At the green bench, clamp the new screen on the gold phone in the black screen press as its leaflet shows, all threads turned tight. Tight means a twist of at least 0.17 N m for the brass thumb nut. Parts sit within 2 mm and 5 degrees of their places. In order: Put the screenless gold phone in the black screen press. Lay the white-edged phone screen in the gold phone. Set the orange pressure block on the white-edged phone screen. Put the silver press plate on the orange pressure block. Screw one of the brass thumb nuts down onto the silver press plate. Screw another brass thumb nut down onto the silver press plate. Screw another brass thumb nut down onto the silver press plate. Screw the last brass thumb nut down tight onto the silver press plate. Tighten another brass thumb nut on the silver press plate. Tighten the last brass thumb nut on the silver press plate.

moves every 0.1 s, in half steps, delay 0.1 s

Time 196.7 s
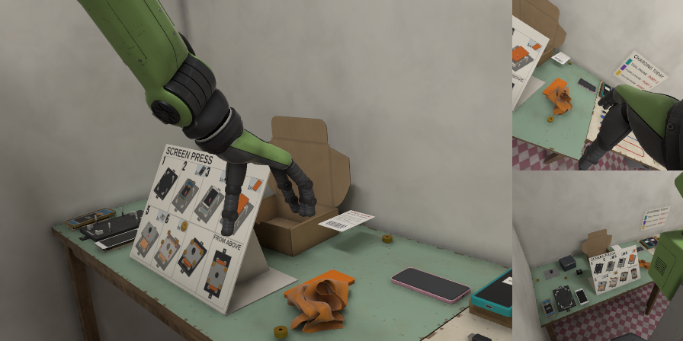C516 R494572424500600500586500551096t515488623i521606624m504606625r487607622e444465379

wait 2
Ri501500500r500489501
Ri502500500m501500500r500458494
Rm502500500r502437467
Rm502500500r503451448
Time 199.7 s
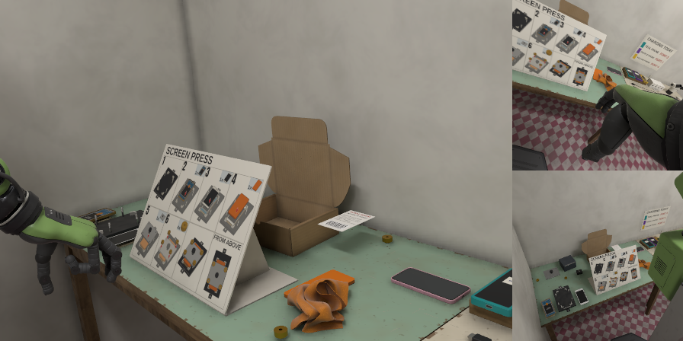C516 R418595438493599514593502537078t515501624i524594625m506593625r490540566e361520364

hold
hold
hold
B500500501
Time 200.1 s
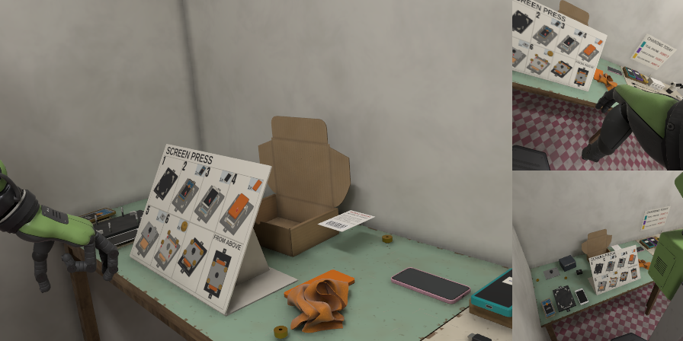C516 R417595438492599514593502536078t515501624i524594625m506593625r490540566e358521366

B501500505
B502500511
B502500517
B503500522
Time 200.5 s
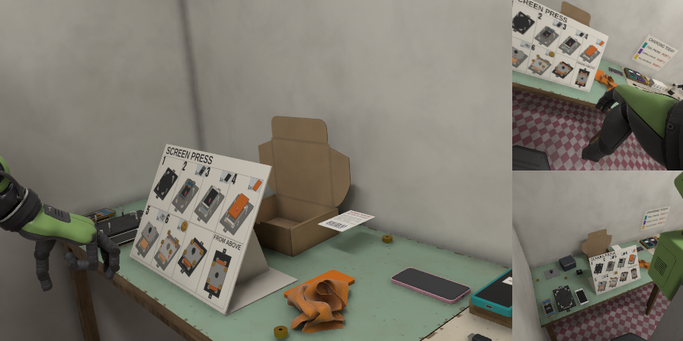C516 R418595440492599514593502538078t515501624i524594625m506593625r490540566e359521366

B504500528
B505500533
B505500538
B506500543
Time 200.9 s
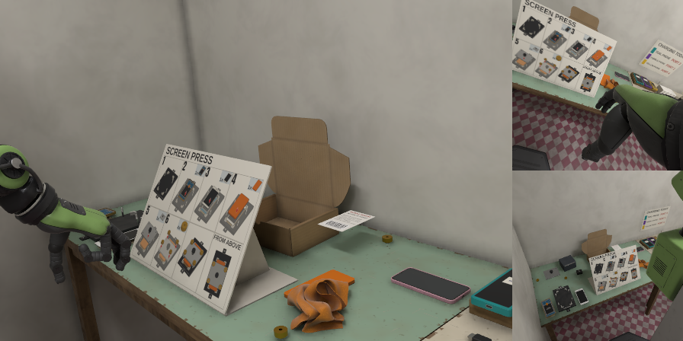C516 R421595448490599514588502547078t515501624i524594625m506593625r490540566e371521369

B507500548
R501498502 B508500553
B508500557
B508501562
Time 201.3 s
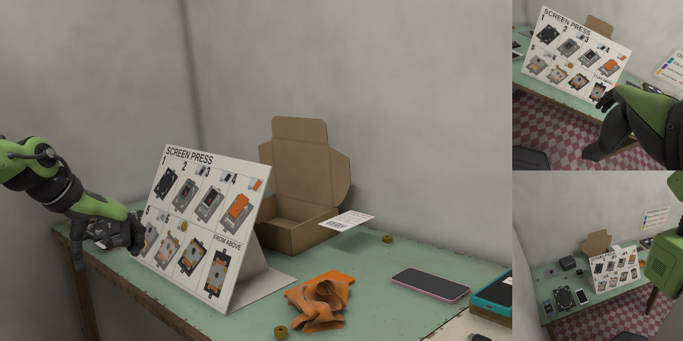C516 R425594462489599512581502559078t515501624i524594625m506593625r490540566e387521376

B509501565
B510501569
B511501572
B511501576
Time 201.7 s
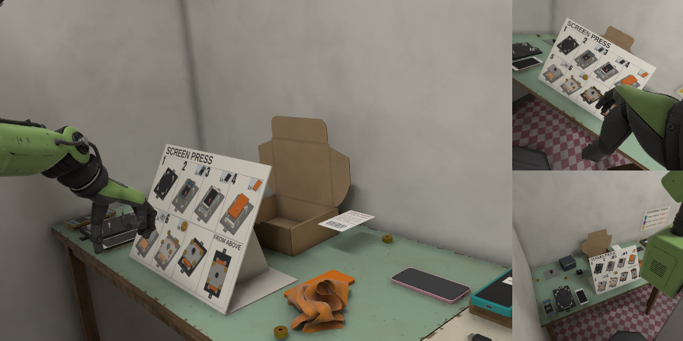C516 R427594478487599510570502572078t515501624i524594625m506593625r490540566e401521385

B511501578
B511501581
R498500500 B512501584
B513501586
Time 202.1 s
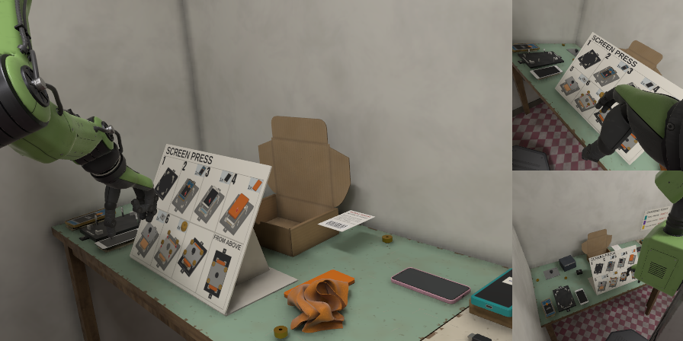C516 R425594499485599507551502586078t515501624i524594625m506593625r490540566e421521402

B513501588
B513501589
B513501590
B513501591
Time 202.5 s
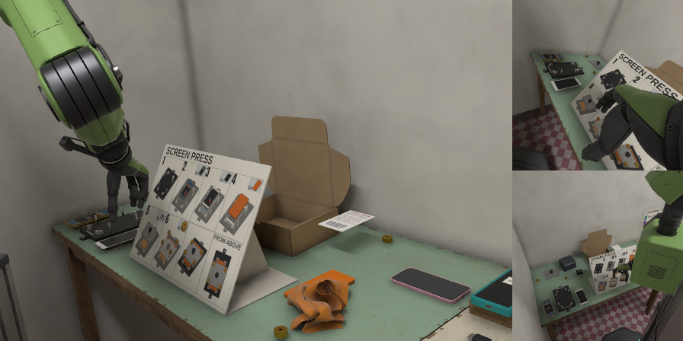C516 R416594524484599502525502597078t515501624i524594625m506593625r490540566e440521433

B513501591
B513501591
B513501592
B512502591
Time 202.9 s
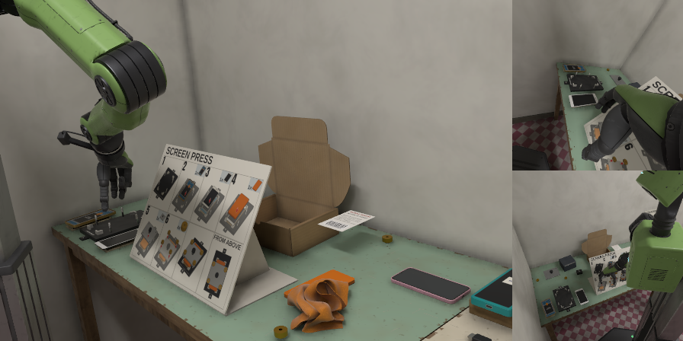C516 R403594542484599498503502600078t515501624i524594625m506593625r490540566e447521455

B512502590
B513502588
B513501585
B512501584
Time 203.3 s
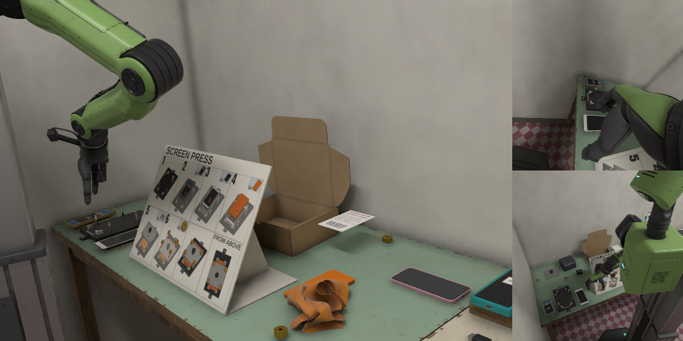C516 R385594558485599494477502597078t515501624i524594625m506593625r490540566e449521486

B511501582
B511501580
B511501576
B511501574
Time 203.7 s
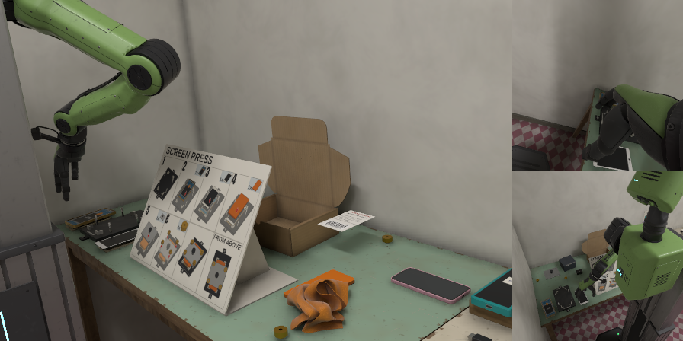C516 R363594569487599490453502588078t515501624i524594625m506593625r490540566e443521519

B510501570
B509501567
B509501562
B508501558
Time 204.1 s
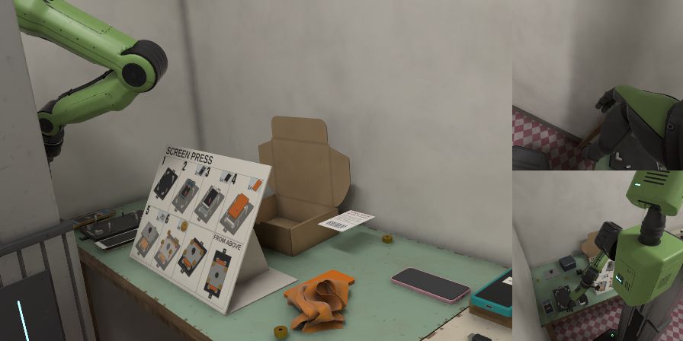C516 R347594573489599488438502578078t515501624i524594625m506593625r490540566e436521535

B507501553
B507501549
B507501544
R500500500 B506501539
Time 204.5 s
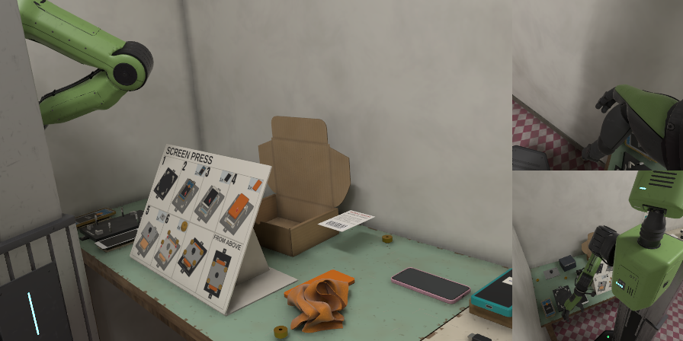C516 R333594574490599487427502568078t515501624i524594625m506593625r490540566e426521551

B504501534
B504501529
B503501524
B502501519
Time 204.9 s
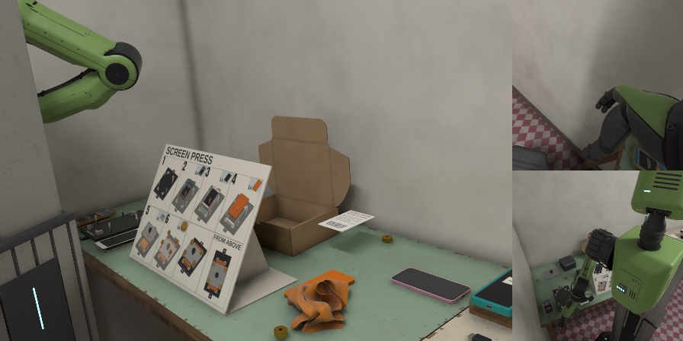C516 R324594573492599486421502561078t515501624i524594625m506593625r490540566e418521560

B501501513
B501501508
hold
hold
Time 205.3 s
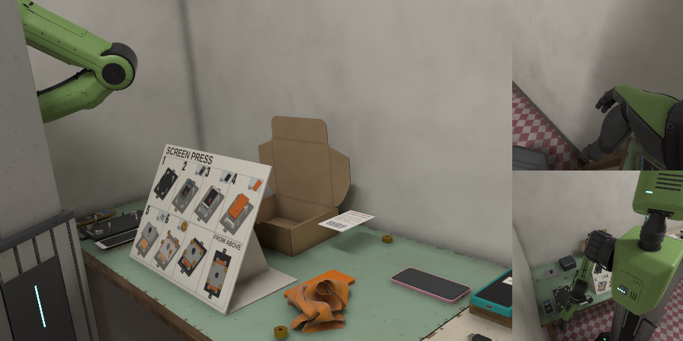C516 R321594573492599485419502558078t515501624i524594625m506593625r490540566e415521563

hold
R508518513500502498500 B500500500
R518536530499502496500
R531554550501504494500
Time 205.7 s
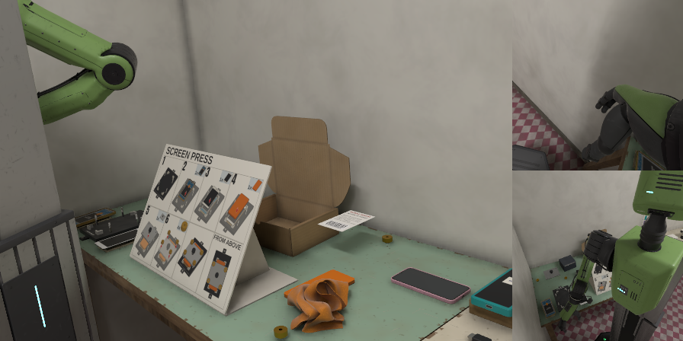C516 R322597575493599485419503559078t515501624i524594625m506593625r490540566e414521564

R539562563501506494500
R545562572501506494500
R547556576503506493500
R548550580503508493500
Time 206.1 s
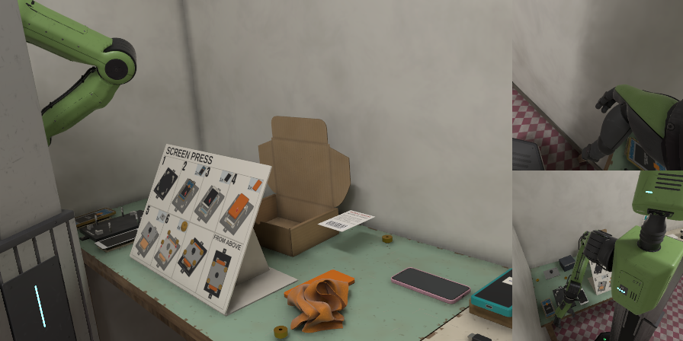C516 R331609588497599486422506562078t515501624i524594625m506594625r490540566e413518573

R548544584503508493500
R549538588505508495500
R549530590505508495500
R549522592505508495500
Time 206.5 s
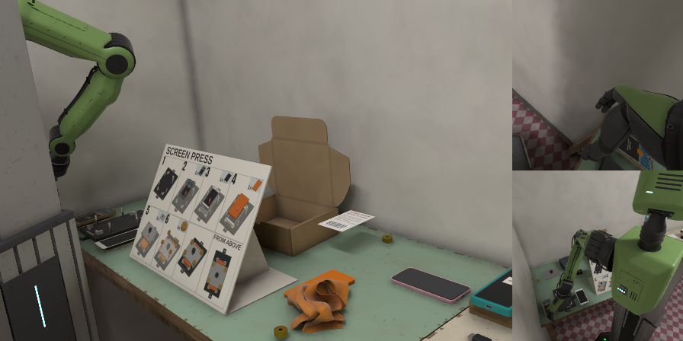C516 R341617605500599488425508566078t515501624i524594625m506594625r490540566e410515582

R549516592505508495500
R548510594507508495500
R545504593508506497500
R537498576506506497500
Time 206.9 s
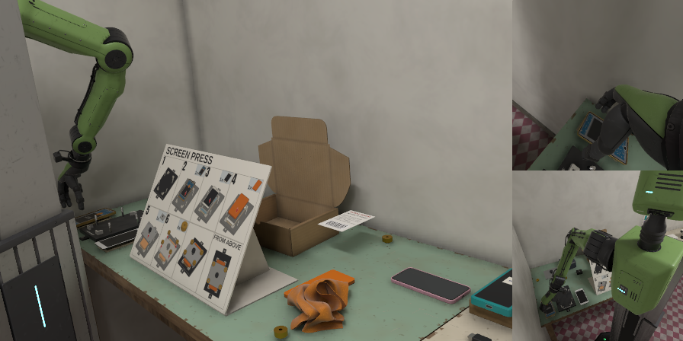C516 R352620625503600492429508570078t515501624i524594625m506594625r490540566e407512590

R525496551
R512498527
hold
hold
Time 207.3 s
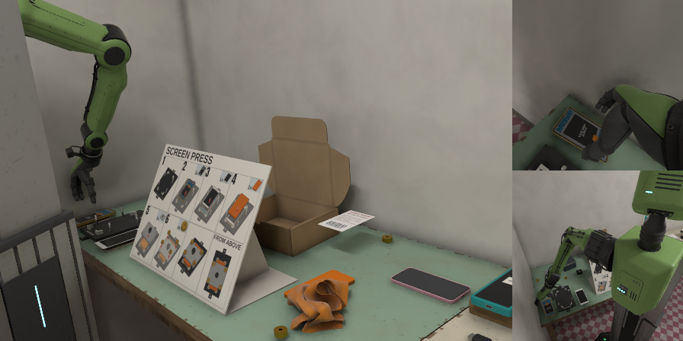C516 R356619634503600494431507572078t515501624i524594625m506594625r490540566e405510594

hold
R500504500
R500514500
R500520500
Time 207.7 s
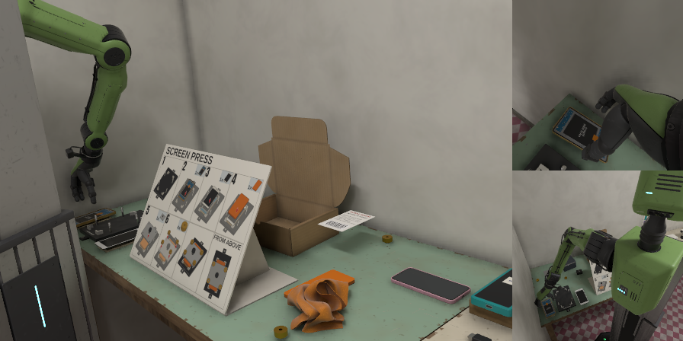C516 R356620634503600494431507572078t515501624i524594625m506594625r490540566e405510594

R500518500
hold
R500502498
R498500498500500500500
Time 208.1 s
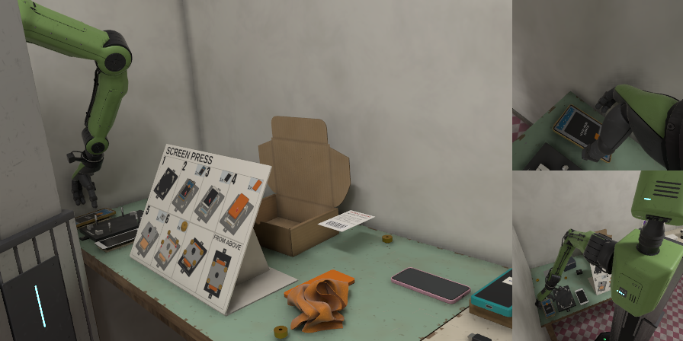C516 R357623634503600494431506572078t515501624i524594625m506594625r490540566e405513594

hold
hold
hold
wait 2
R502518500504502501500
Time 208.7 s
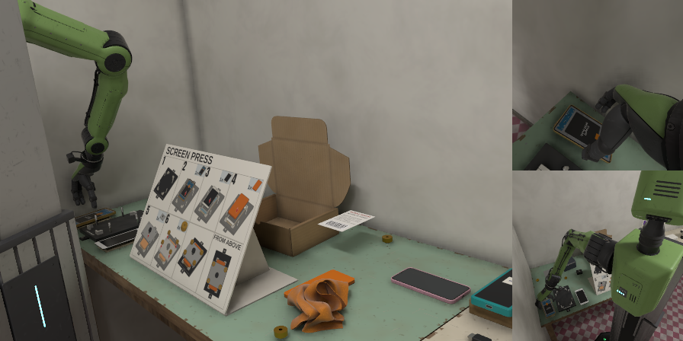C516 R356623634503600494431506572078t515501624i524594625m506594625r490540566e405514594

R502534502507502503500
R502540500507502505500
R502534500507500503500
R500530498504500501500
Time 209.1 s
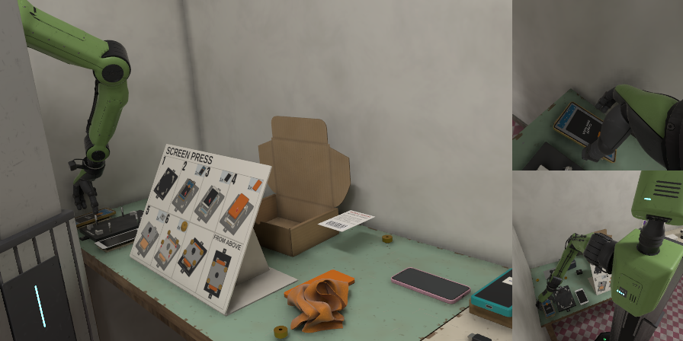C516 R357628634501600498432502573078t515501624i524594625m506594625r490540566e404521588

R498526498504500501500
R500524500504500501500
R500520500
R500516500
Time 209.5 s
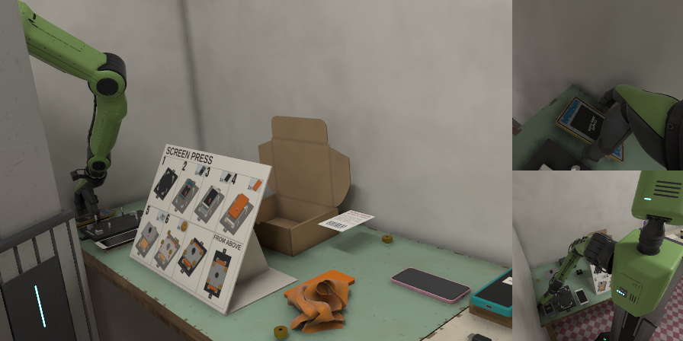C516 R357634634499600501432499573078t515501624i524594625m506594625r490540566e402528584

R500512500502500500500
hold
R500504500
hold
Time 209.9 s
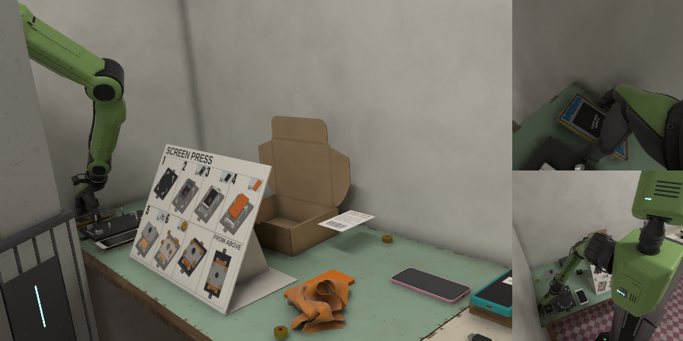C516 R357636634499600502432498573079t514500624i524594625m506594625r490540566e401530582

hold
R500494502498500500500
R498486502
R496488503498500500500
hold
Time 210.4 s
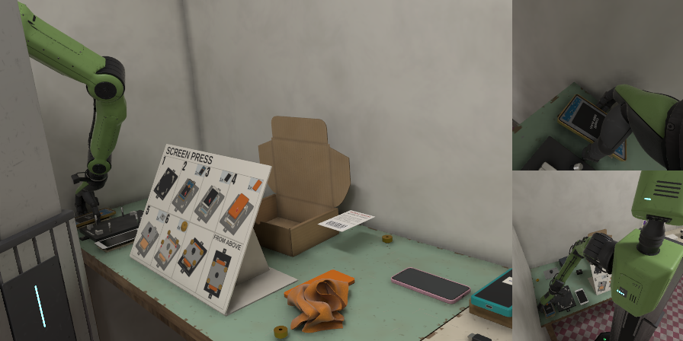C516 R357635634499600501432499573078t515500624i524594625m506594625r490540566e402529583

R500498500
hold
Rt500506500i500495500m500496500
Ri500488500m500488500
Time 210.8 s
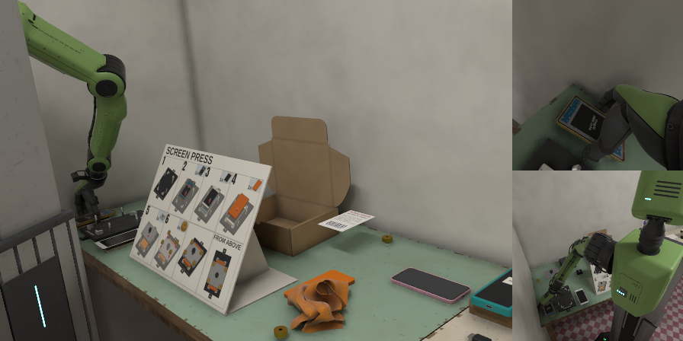C516 R357634634499600501432499573078t515500624i524594625m506594625r490540566e402528584

Rt500506500i500494500
Rt500506500i500499500m500495500
Rt500504500i500499500m500500499
Rt500509500i500496500m500498499r500500498
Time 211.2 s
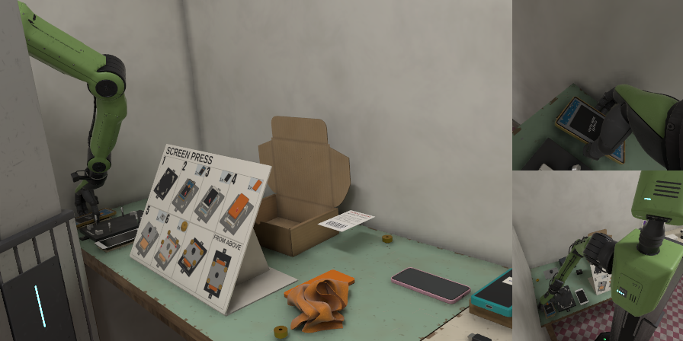C516 R357634634499600501432499573066t515505624i524586625m506585626r490540566e402528584

Rt500512500i500493500m500494499r500500497
Rt500512500r500500497
Rt501513500i499493500m500493499r500500497
Rr500500497
